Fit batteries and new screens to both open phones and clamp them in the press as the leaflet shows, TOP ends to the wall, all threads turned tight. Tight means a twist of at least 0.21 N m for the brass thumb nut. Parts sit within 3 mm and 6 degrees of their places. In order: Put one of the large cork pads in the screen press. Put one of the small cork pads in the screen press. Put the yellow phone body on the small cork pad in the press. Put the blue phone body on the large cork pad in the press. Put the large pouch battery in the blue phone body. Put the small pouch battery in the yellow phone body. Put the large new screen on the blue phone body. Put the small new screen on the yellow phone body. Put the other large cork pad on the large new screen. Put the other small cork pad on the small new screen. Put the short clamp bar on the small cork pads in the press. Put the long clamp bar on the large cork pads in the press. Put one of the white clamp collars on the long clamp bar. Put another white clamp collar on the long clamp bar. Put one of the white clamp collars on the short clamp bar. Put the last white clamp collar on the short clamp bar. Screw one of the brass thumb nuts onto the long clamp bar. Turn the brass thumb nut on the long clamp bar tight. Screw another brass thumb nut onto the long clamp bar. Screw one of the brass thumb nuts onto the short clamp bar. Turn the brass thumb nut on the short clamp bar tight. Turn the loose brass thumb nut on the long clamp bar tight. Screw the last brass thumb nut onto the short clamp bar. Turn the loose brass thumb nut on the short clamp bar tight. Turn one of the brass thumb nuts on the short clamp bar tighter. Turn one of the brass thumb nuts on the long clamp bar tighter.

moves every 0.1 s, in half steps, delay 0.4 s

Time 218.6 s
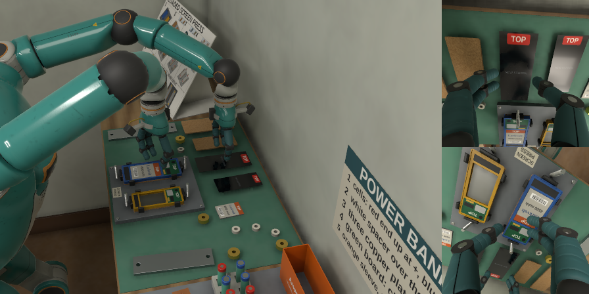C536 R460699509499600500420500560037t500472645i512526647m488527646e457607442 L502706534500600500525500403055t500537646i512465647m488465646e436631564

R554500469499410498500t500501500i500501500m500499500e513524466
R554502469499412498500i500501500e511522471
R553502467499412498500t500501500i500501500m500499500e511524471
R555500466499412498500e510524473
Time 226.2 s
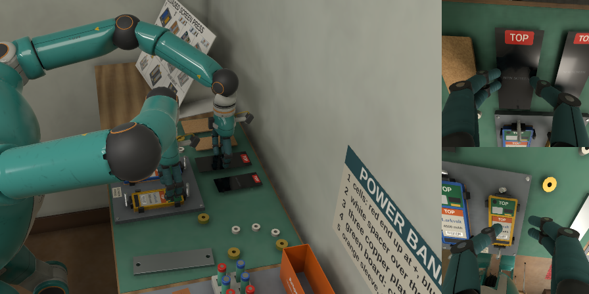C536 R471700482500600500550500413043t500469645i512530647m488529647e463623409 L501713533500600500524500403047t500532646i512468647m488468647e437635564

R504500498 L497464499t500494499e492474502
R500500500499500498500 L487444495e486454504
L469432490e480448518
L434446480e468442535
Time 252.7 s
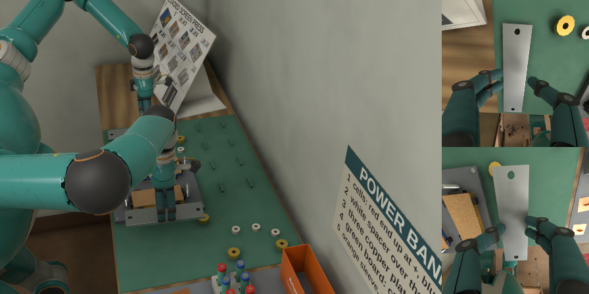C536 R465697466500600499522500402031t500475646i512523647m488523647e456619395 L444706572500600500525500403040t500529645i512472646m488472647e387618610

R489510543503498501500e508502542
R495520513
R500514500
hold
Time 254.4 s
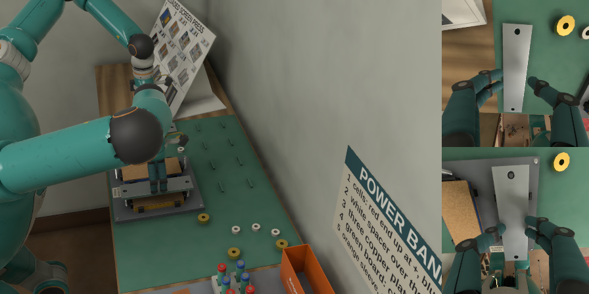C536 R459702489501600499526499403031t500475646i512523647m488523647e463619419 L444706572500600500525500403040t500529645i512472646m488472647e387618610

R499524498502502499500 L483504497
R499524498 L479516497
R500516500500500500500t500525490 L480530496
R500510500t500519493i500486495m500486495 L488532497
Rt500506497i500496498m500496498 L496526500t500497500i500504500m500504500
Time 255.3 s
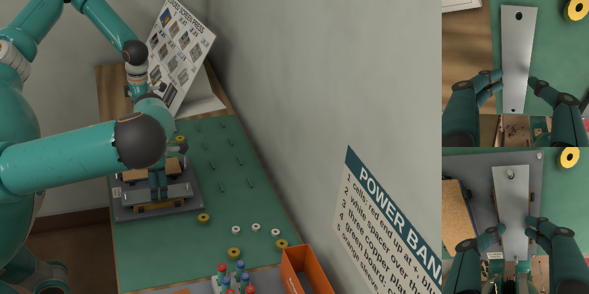C536 R459708489501600499525499403031t500475646i512523647m488523647e465622419 L439712571500600500525500403040t500529645i512472646m488472647e386620611

R515470493t500499500i500501500 Lt500496500
R529464487501500502500 Lt500497499i500503499m500503499
R540476482 Lt500489496i500510498m500510498
R546490481 Lt500480492i500517495m500517495
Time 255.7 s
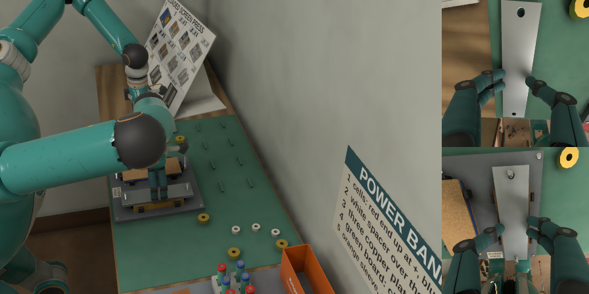C536 R459706489501600499525499403037t500472645i512527647m488527647e464621418 L439713571500600500525500403032t500524645i512476646m488476646e387620611

R537498485 Lt500477490i500519494m500519494
R523500492
R509500496500500500500
R504500498 L500502500
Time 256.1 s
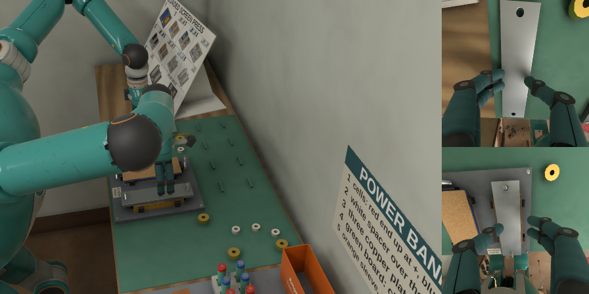C536 R466700486500600500525500403038t500472645i512527647m488527647e463620413 L439713571500600500525500403031t500524645i512475646m488475646e386621611

hold
hold
hold
Rt500493502i500506502m500507502
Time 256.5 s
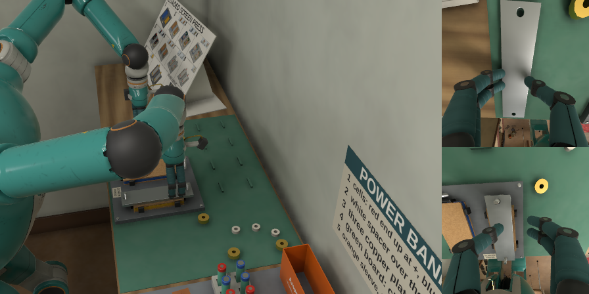C536 R470700484500600500525500403038t500472645i512527647m488527647e463621412 L439713571500600500525500403031t500523645i512475646m488475646e387620611

Rt500482504i500522504m500522504
Rt500464503i500535502m500532502
Rt500460498i500535499m500538498
Rt500472496i500527496m500527496
Rt500486496m500516496
Rm500506498
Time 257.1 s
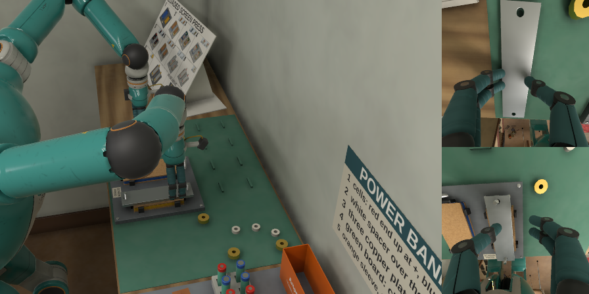C536 R470700484500600500525500403063t500460649i512540650m488540650e463621412 L439713571500600500525500403031t500523645i512475646m488475646e387620611

hold
Rt500504500i500497500m500496500 L500500500
R502500499t500512500i500489500m500488500 L500488500
R504500498500502500500t500512500i500489500m500488500 L502472495
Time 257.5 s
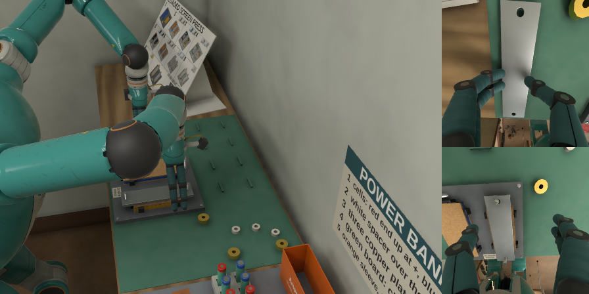C536 R470700484500600500525500403126t500426646i512572647m488572647e463621412 L439713571500600500525500403031t500523645i512475646m488475646e387620611

R507500497500504500500t500510499i500490499m500489499 L507450477
R511500495500504500500t500507499i500490499m500489499 L510434456
R516500491500506500500t500505500i500489500m500489500e497496495 L518434428e536462468
R517502490500508500500t500505500i500488500m500487500e497496493 L525446405e562460452
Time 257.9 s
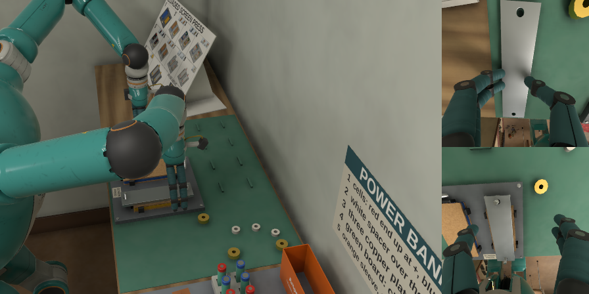C536 R471700484500600500525500403115t500434646i512566647m488565647e463621412 L439712571500600500525500403031t500523645i512475646m488475646e386620611

R522500490500508500500t500506500i500488498m500487495e498500492 L529466390e577462438
R525500488500510500500t500508500i500488494m500488492e498502492 L529484385e584470428
R529500487500512500500t500509500i500487488m500486485 L529492385e581476423
R533500485500512500500t500509498i500488486m500489488 L529496385e577482418
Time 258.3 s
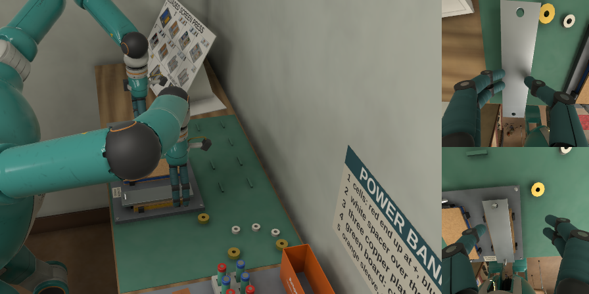C536 R473700482500600500521500402093t500443646i512553647m488552646e463621411 L442699559500600500525500403031t500523645i512475646m488475646e393613605

R534500482500514500500t500509495i500489490m500490493 L526500398e565490422
R535500481500516500500t500509491i500490495m500490498 L522502415498500501500e550496433
R537500481500516500500t500510487i500491498m500494499 L513510448
R538500482500514500500t500511489i500494500m500494500 L504518480
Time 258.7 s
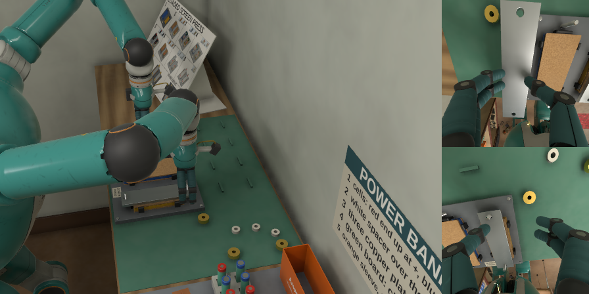C536 R479700480500600500513500401066t500452646i512536638m488533635e463621409 L449695534500600501525501403031t500523645i512475646m488475646e412607587

R538502482500514500500t500509493i500495500 L499514498
R538500482500516500500t500507497 L500504500
R538502482500516500500t500506499 L500500500
R538504482500516500500t500505500
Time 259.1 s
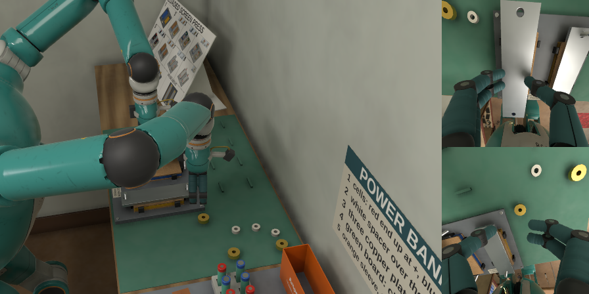C536 R488700476500600500501500400042t500465634i512524631m488524631e463623407 L452697518500600500525501403031t500523645i512475646m488475646e420607577

R537508481499516498500m500499499
R535512481499514498500t500505499i500497499m500497499
R533516485500512500500t500501500i500499500m500499500
R527520487500512500500t500503499i500498499m500498499
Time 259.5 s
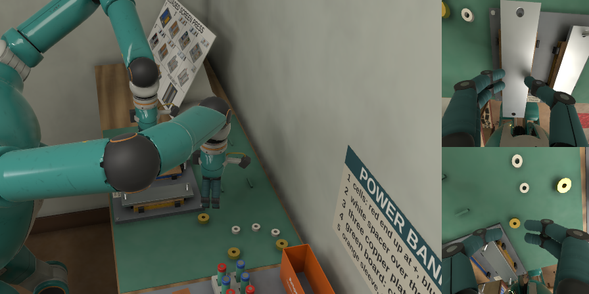C536 R496700472499600500490500401030t500474629i512520631m488521631e463625407 L452699518500600500525500403031t500523645i512475646m488475646e420608577

R524522489500510500500t500501500i500502500m500501500
R518520492502508499500
R513520494
R509520496499504498500
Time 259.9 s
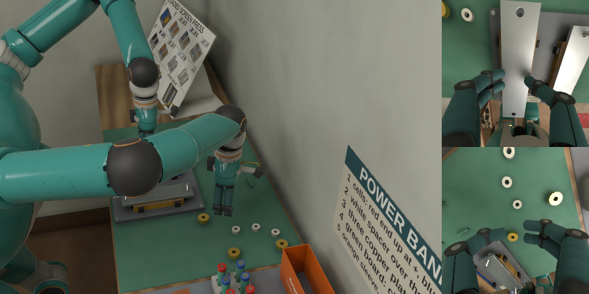C536 R504703468499600500479500402024t500478629i512519630m488519630e464627407 L452699518500600500525500403031t500523645i512475646m488475646e420608577

R505518497
R504514498
R500510500
R500508500
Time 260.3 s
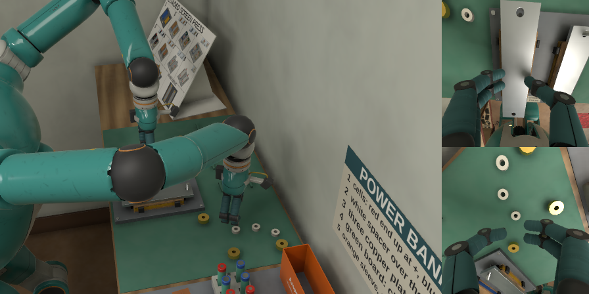C536 R507708466500600500474500403024t500479629i512521630m488520630e465630407 L452699518500600500525500403031t500523645i512475646m488475646e420608577

hold
hold
hold
L500500500
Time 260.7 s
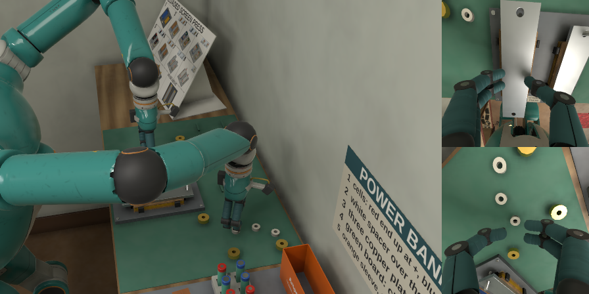C536 R508711466500600500473500404025t500479629i512521630m488520630e465631408 L452699518500600500525500403031t500523645i512475646m488475646e420608577

L500502500501500497500
L500504500
L500506500
L500508500
L500508500
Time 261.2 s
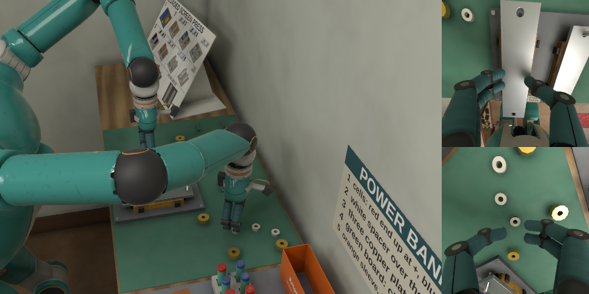C536 R508711466500600500473500404025t500479629i512521630m488520630e465631408 L452699518500600500525500403031t500523645i512475646m488475646e420608577

hold
L500500500
hold
hold
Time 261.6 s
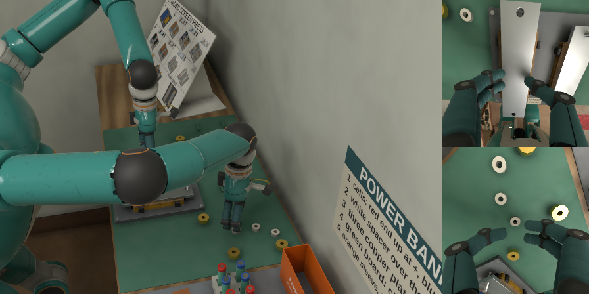C536 R508711466500600500473500404025t500479629i512521630m488520630e465631408 L452700518501600500525500403031t500523645i512475646m488475646e421608577

R500510500 L500512500t500481493i500516496m500516496
R498520501 L500524500501500502500t500484494i500513496m500513496
R500530500e504506509 L500524500t500487495i500511497m500512497
R501532502e503510507 L502516499t500488496m500511497
R501524502e504514505 L500508500t500492497i500507498m500507498
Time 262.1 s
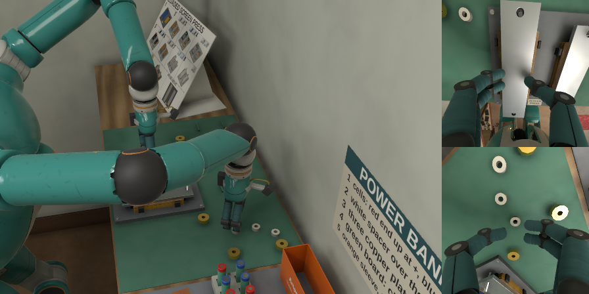C536 R508712466500600500473500404025t500479629i512521630m488520630e465632408 L452702518501600500525500403031t500523645i512475647m488475647e421609576

R500518500t500504500i500496500m500496500e503510501 Lt500500499i500501499m500501499
R499512498t500505500i500495500e501502502 Lt500506500i500497500m500497500
Rm500495500 L500494500t500506500i500495500m500495500
Rt500503500i500495500m500495500 L500486500500498500500
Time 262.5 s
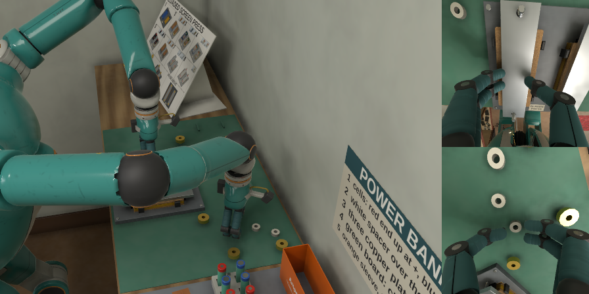C536 R508718466500600500473500404025t500479629i512521630m488520630e466634409 L453706518500600501525501403031t500523645i512475647m488475647e423611575

R500504500t500502500i500495500m500495500 L500480504500494500500i500498500m500498500
Rt500503500i500495500m500495500 L507472519500480500500
Rt500503500i500495500m500495500 L511470534500464500500
Rt500499500i500498500m500500501 L515478548500448500500
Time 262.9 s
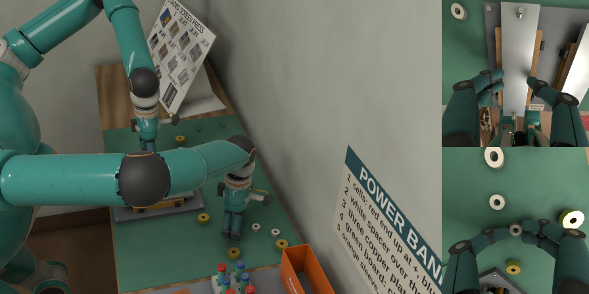C536 R508720466500600500473500404015t500484629i512516630m488515630e466634409 L452705518500600501525501403040t500529645i512472646m488472647e422610576

Rt500501499i500499499m500499499 L518488558500438500500e472490526
Rt500503498i500498498m500498498 L517496556500440500500e475492522
Ri500498498m500497497 L514498544500452500500e482498519
R500498500i500497498 L510498531500466500500e490498511
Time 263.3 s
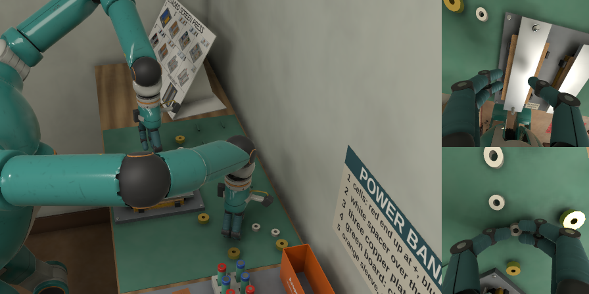C536 R508720466500600500473500404010t500485630i512512631m488512631e466634409 L455699525500600501549500413041t500530645i512471647m488471647e418608581

R500494500m500497498 L507500519500478500500
R498484501t500505498i500496499m500496499 L504502509
R495470503500498500500
R478452510500492500500i500496498
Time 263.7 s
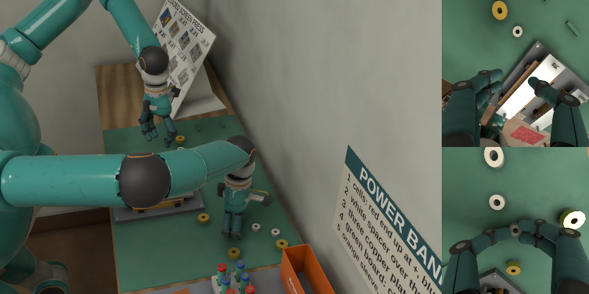C536 R508719466500600500473500404010t500485629i512512630m488511630e466635409 L458698535500600500578500437041t500530645i512471647m488471647e413607585

R457440522500484500500
R433444535500474500500 L500500500500500500500
R415458546501466502500 L500500500
R406476550499462503500
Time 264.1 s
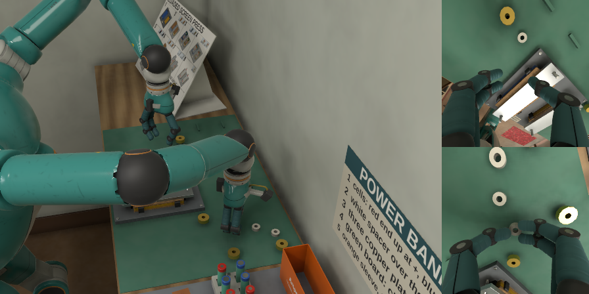C536 R506713467500600500476500403009t500485630i512512631m488511631e465631408 L458698536500600500580500441041t500530645i512471647m488471647e413607585

R401490552500460500500e498478525
R401498552500460500500
R401500552500462500500
R401500552500462500500
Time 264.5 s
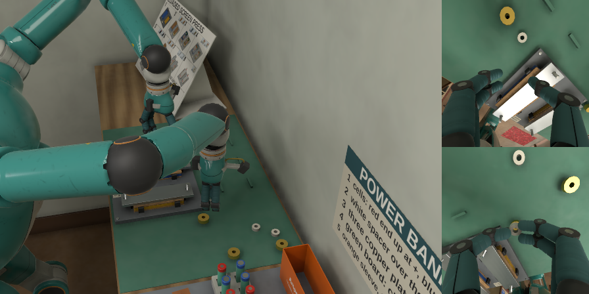C536 R488704476500600500500500400009t500485630i512512631m488511631e464625408 L458698536500600500580500441041t500530645i512471647m488471647e413607585

R403500551501462502500
R403500551501460502500
R399500553501460502500e498488572
R399500553500462500500
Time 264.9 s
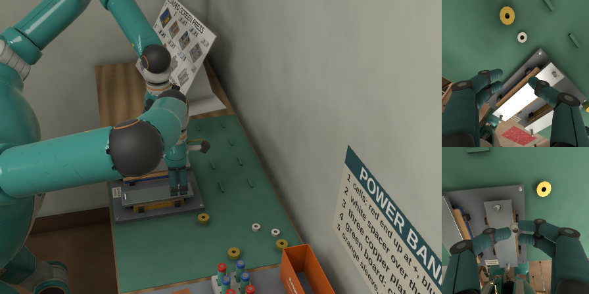C536 R466703488501600500529500404009t500485630i512512631m488511631e464621416 L458698536500600500580500441041t500530645i512471647m488471647e413607585

R403498551500462500500
R413500546501466502500
R425500539501470502500
R448504526500480500500
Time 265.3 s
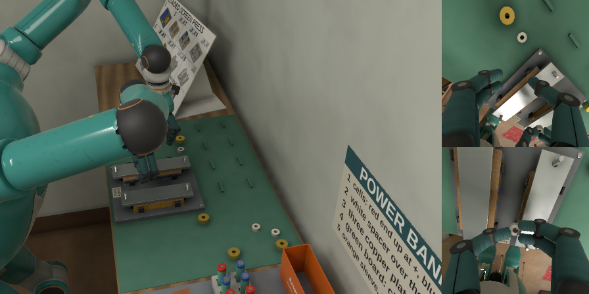C536 R444703499501600500557500418009t500485630i512512631m488511631e464619431 L458698536500600500580500441041t500530645i512471647m488471647e413607585

R472506515500490500500
R490504507501496502500
hold
hold
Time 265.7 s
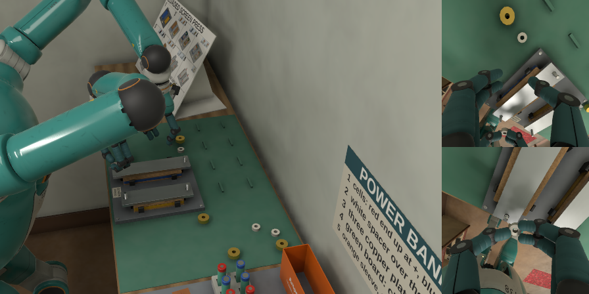C536 R428703508500600500573499432009t500485630i512512631m488511631e462619446 L458698536500600500580500441041t500530645i512471647m488471647e413607585

hold
hold
Lt500507503i500493502m500493502
Lt500521505i500479504m500479504
